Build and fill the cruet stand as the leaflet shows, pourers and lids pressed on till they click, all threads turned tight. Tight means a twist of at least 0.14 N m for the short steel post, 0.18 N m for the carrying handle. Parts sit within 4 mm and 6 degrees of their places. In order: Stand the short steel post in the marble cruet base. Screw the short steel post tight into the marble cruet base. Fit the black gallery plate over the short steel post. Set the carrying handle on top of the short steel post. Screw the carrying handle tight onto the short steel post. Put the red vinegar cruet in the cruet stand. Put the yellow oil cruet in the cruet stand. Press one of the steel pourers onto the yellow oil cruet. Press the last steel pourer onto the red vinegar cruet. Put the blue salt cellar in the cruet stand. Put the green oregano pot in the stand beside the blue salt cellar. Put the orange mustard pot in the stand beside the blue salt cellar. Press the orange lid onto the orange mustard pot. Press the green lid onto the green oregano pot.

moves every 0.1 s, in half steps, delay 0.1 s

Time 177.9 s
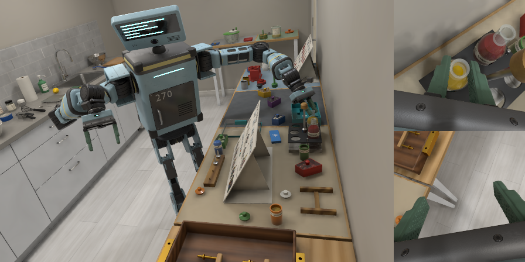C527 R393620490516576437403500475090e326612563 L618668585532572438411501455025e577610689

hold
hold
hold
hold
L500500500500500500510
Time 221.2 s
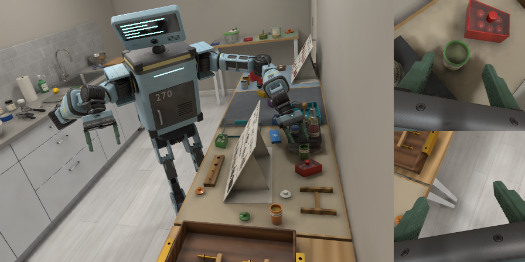C527 R393621490516576437403500475090e326612563 L590681548523577440407500463067e572620655

L506512492
L515526483
L515536475
L511534475
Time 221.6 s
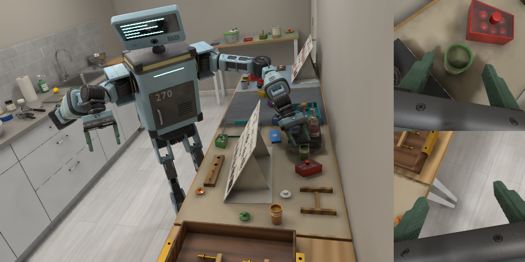C527 R393621490516576437403500475090e326612563 L593685545523577440407500463067e570622651

L507528478
L507520484500500498500e487504477
hold
hold
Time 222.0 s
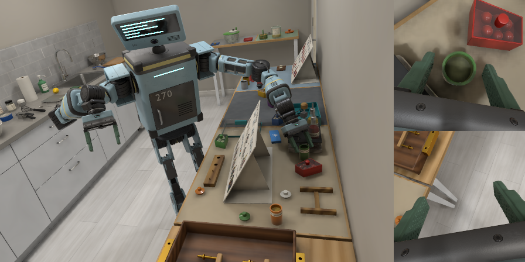C527 R393621490516576437403500475090e326612563 L594690542524577440407500463067e567624646

hold
L500502500500500500468
hold
L500500500
hold
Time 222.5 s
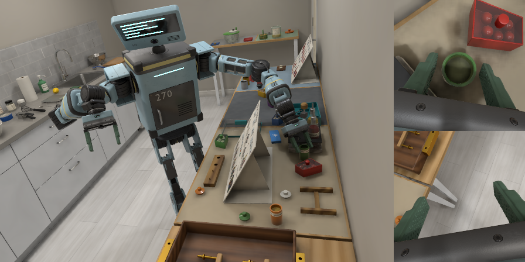C527 R393621490516576437403500475090e326612563 L594690542524577440407500463045e567624646

hold
hold
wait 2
L500474500
L500444500500498500500
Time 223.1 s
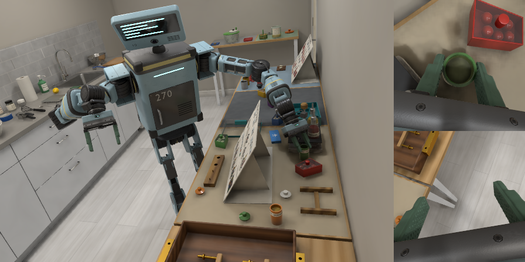C527 R393621490516576437403500475090e326612563 L594688542524577440407500463041e567623647

L500416502500494500500
L496404510500490500500
L493396518500486500500
L491400528500484500500
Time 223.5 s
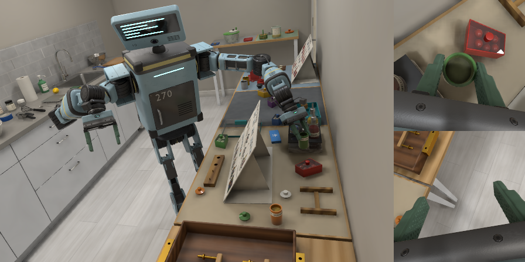C527 R393621490516576437403500475090e326612563 L593668544528576442410500457041e571614651

L486418539500486500500
L485440551500488500500e516468545
L489478560502488500500e516482551
L495514562500488500500e514500551
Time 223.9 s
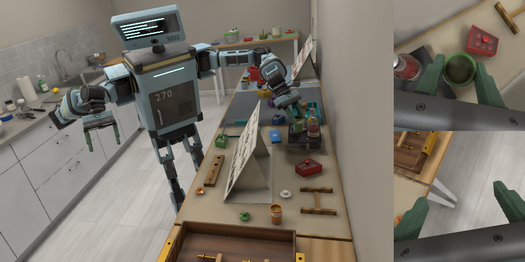C527 R393621490516576437403500475090e326612563 L590655554534576445415500448041e574608661

L501556558500490500500e510518545
L508568546500490500500
L507568530502492500500
L503554514500494500500
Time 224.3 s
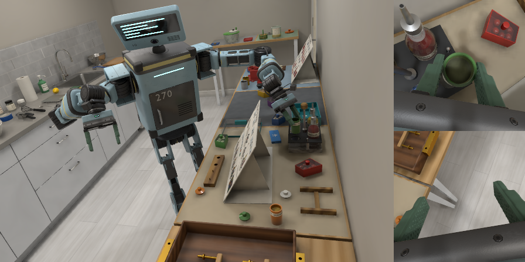C527 R393621490516576437403500475090e326612563 L591669564538577448419500442041e576612668

L502528504
hold
hold
hold
hold
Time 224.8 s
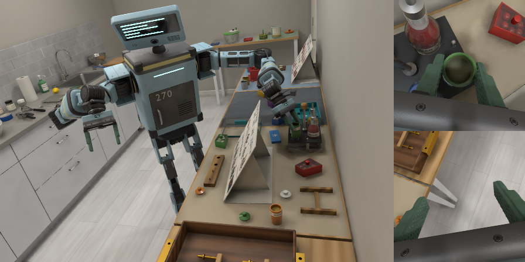C527 R393621490516576437403500475090e326612563 L592672565538576448419500441041e576614668

L500504500
L500506500
L498508500
L498508500
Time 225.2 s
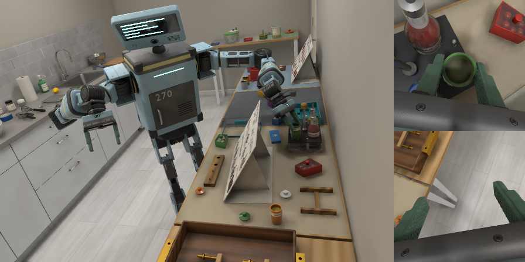C527 R393621490516576437403500475090e326612563 L592673565538577448419500441041e575614668

L500508500
L500510500
L500510500
L500510500
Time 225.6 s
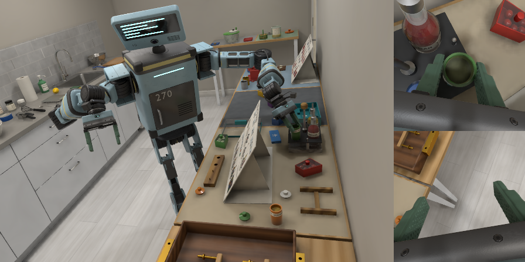C527 R393621490516576437403500475090e326612563 L592676565538577448419500441041e575615668

L500510500
L498512500
L500512500
L500510500
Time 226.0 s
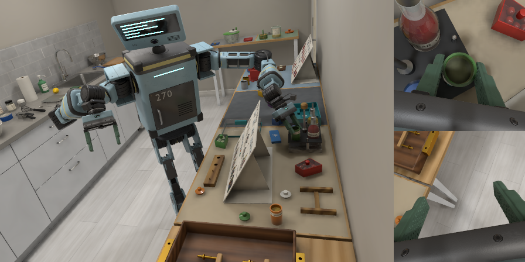C527 R393621490516576437403500475090e326612563 L591678565538577448419500441041e575616667

L500510500
L500510500
L500510500
L500510500
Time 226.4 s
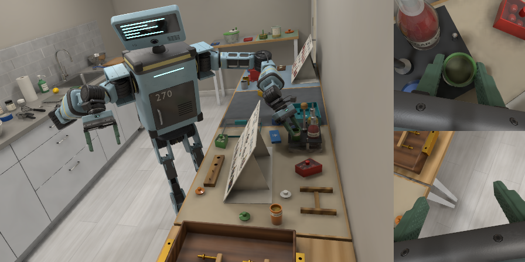C527 R393621490516576437403500475090e326612563 L592680565538577448419500441041e575617667

L500512502
L500512502
L500510500
L500510498
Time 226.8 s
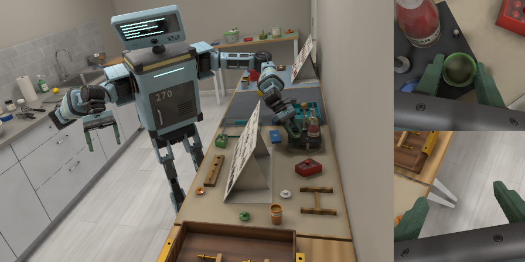C527 R393621490516576437403500475090e326612563 L592683565538577448419500441041e575619666

L498510500
L498510500
L500510500
L500512500
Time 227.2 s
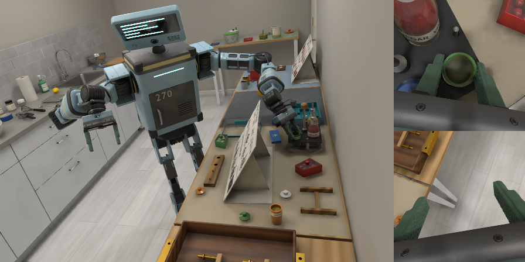C527 R393621490516576437403500475090e326612563 L592685565538576448419500441041e574620666

L500500500
hold
hold
hold
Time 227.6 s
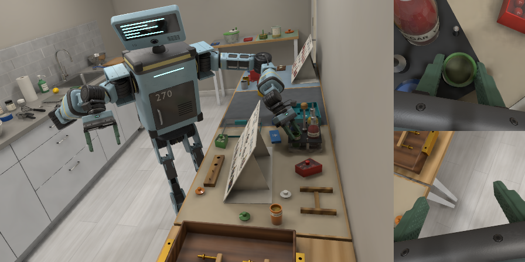C527 R393621490516576437403500475090e326612563 L592685565538577448419500441041e574620666

hold
hold
L500500500500500500510
L500500500502500500508
hold
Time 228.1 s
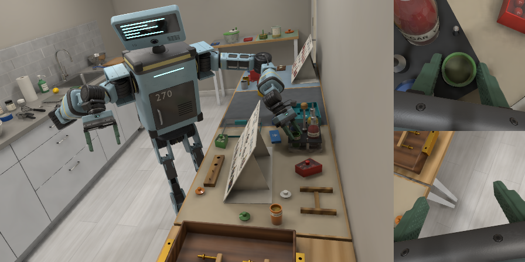C527 R393621490516576437403500475090e326612563 L592685565538577449419500441051e574620666

hold
hold
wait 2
L498472504
L494444508500500500503
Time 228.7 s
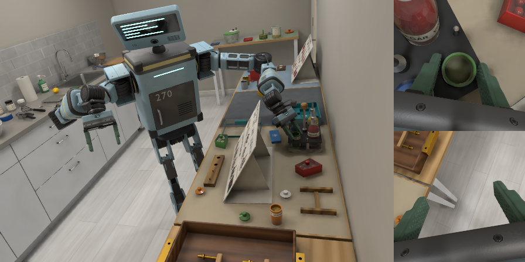C527 R393621490516576437403500475090e326612563 L591683565538577449419501441049e575619666

L489416511
L487406513500504500506
L481396513500508500500
L477398513500508500506e505460526
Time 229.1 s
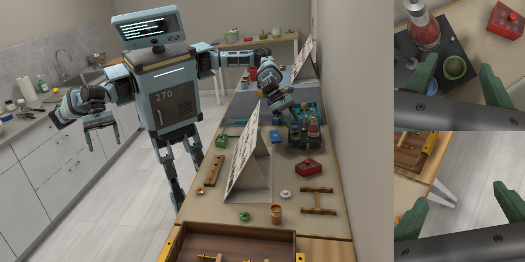C527 R393621490516576437403500475090e326612563 L588664568537577447418500443059e576612672

L471398513498508500500e503460522
L463400512498510500500
L453408512500512500500
L443412509500512500500
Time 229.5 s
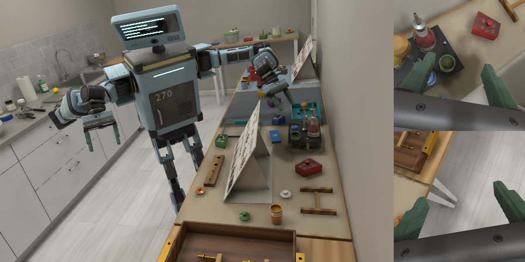C527 R393621490516576437403500475090e326612563 L580642571533576444414500449065e577605676

L431420509498510500500
L420432506498510498500
L408450501498512498500e497476480
L400466499498512500500e495478470
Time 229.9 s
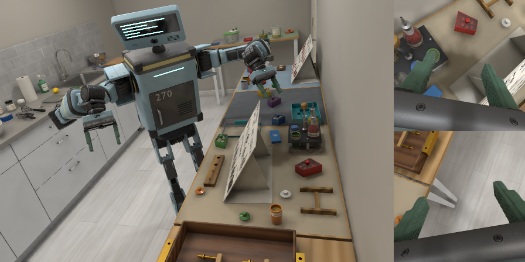C527 R393621490516576437403500475090e326612563 L563628572529575440410500456065e576600674

L396484495498510500500e496486462
L394498493496510500500e492490452
L394510489496510498500e491492445
L394522489496510498500e487498437
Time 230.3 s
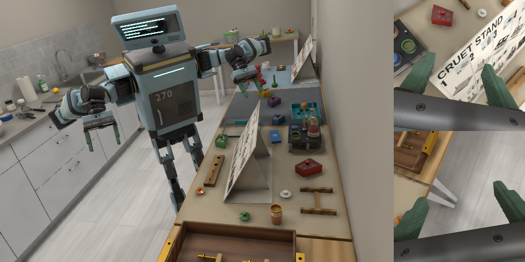C527 R393621490516576437403500475090e326612563 L541626571525573436407500463065e575597665

L397530487496510500500e481502431
L399536485496508500500
L403538483496506500500
L403542483496504500500
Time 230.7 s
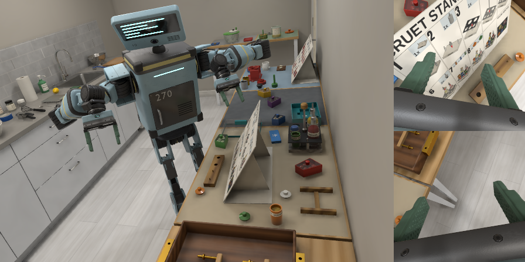C527 R393621490516576437403500475090e326612563 L519634568522571433405500469065e570599648

L405546481e453516408
L407548481496500498500e444518409
L409550481496500498500e438526413
L409550479496500500500e434532419
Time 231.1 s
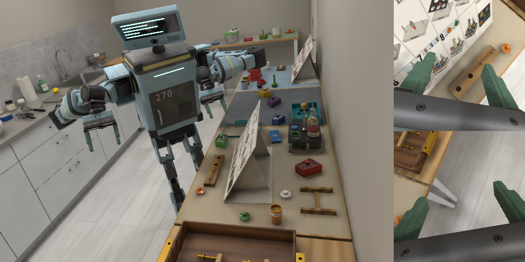C527 R393620490516576437403500475090e326612563 L499644563522569431405500469065e558603629

L411556480498500500500e430538422
L413554480496500500500e425536430
L415554480
L421550480
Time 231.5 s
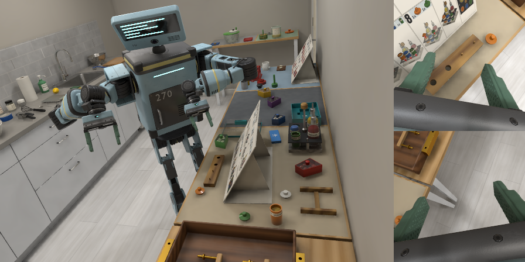C527 R393621490516576437403500475090e326612563 L480656559523567430405500469065e542611614

L437542485
L457530488
L478516493498500500500
hold
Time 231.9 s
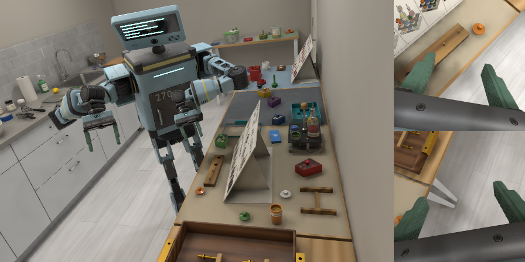C527 R393621490516576437403500475090e326612563 L470662556523567429405500469065e532616608

hold
hold
B500499501
B502497503
L498500500 B504494505
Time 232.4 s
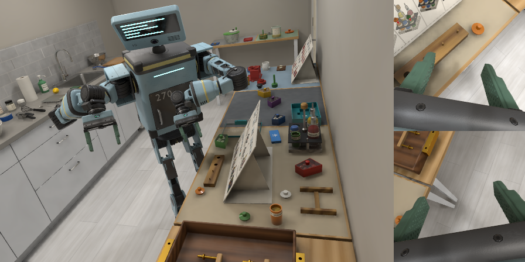C527 R394621490516576437403500475090e326612562 L470663556523567429405500469065e532617608

B507490508
B509486511
B511483514
B513480517
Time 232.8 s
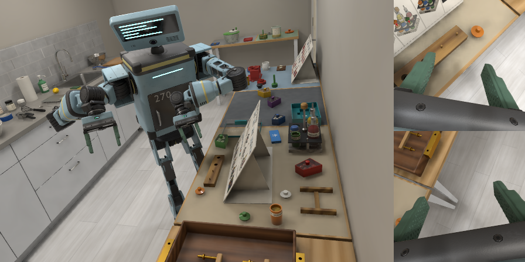C527 R395621484518576438404500472090e326612553 L470663552525567430406500466065e530617605

B515477520
B517474522
B518472524
B520470526
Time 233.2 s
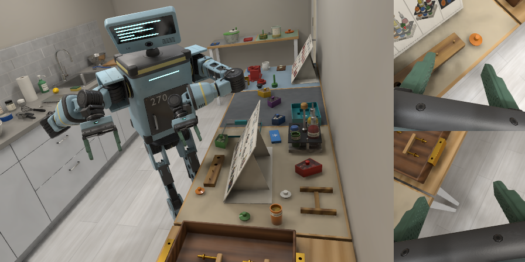C527 R400621472521576439406500467090e326612535 L470663544529567431408500461065e527617600

B521468528
B523466529
B524464530
B525463531
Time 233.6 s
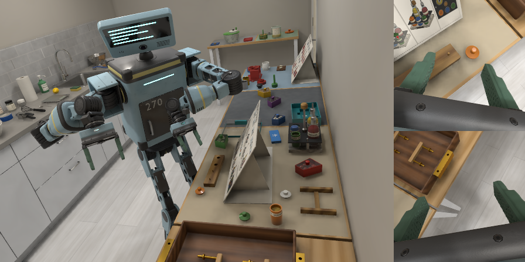C527 R407621455527576441409500459090e329612511 L471663533535567434412500453065e523617593

B525462533
B526462533
B526461533
B526461533
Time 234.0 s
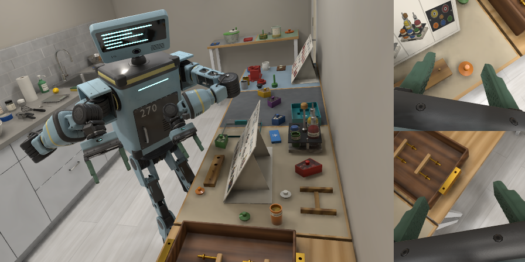C527 R417621435532576444413500450090e334612484 L473663519541567438417500445065e519617585

B525462533
B525462533
B525463532
B524464531
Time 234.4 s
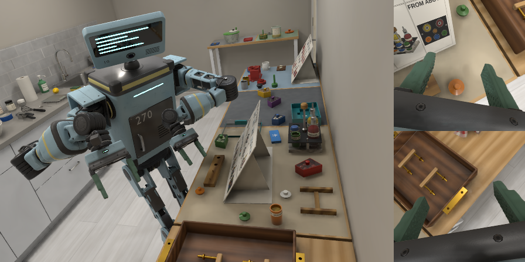C527 R429621417538576447419500442090e342612458 L477663506547567442423500437065e516617576

B523466529
B522468528
B520470526
B518472524
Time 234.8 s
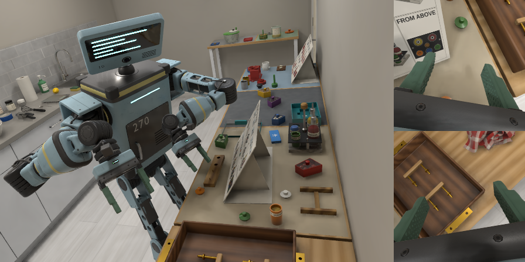C527 R442621402542576451424500435090e351612436 L481663495552567447428500430065e514617569

B517474522
B515477520
B513480517
B511483514
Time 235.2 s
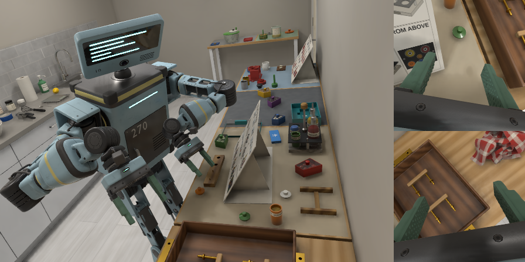C527 R452621392545576454428500430090e358612420 L485663487555567450433500426065e513617563

B509486512
B507489509
B505493506
B502496503
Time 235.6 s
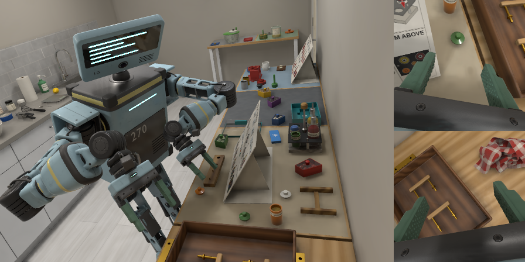C527 R457621387547576455431500428090e362612413 L487663483557567452435500424065e513617560

hold
hold
hold
hold
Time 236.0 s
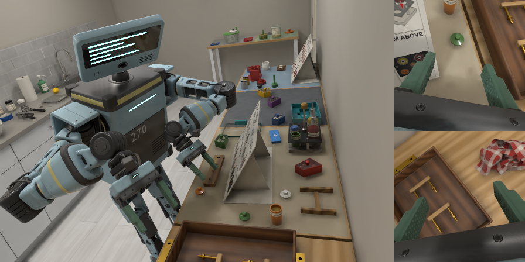C527 R457621387547576455431500428090e362612413 L487663483557567452436500423065e512617560

L502500496
L513500483
L528502465
L547506450500494500500
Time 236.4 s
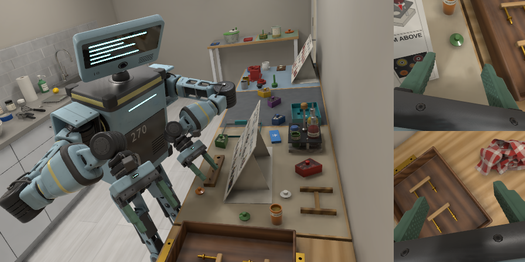C527 R457621387547576455431500428090e362612413 L489663481557567452436500423065e512616560

L559510439500488500500
L565516437500484500500
L569518439500480500500
L573522444500478500500e474506465
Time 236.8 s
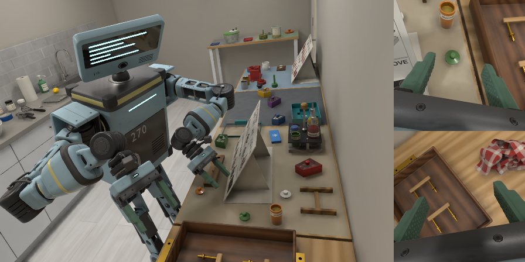C527 R457621387547576455431500428090e362612413 L502665468561567458443500418065e508619554

L575528448500478500500
L576534456500480498500
L576540464500484500500
L573542474498490500500
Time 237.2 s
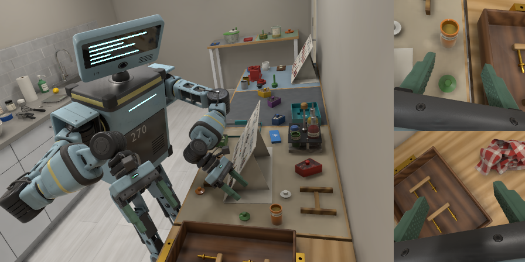C527 R457621387547576455431500428090e362612413 L518672458567567468457501410065e502622547

L567544485498494500500
L552540495
L536532500
L518518501
